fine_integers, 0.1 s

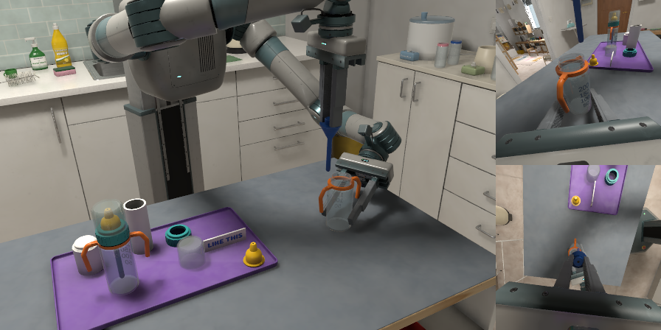R 719 -84 266, -1 0 -100, -95 30 1, 24. L 735 -61 32, 16 -90 -41, -98 -18 0, 57. Base. Camera 1229 -753 563, -68 59 -43, 67 74 -4
71855,-8370,26558,18567,-25223,-117,2372,73510,-6091,3228,16654,-13958,10849,5676,0,0,0

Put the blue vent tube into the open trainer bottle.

73516,-5887,23956,18852,-25147,-99,1987,73518,-6023,3208,16651,-13960,10850,5288,0,2,2
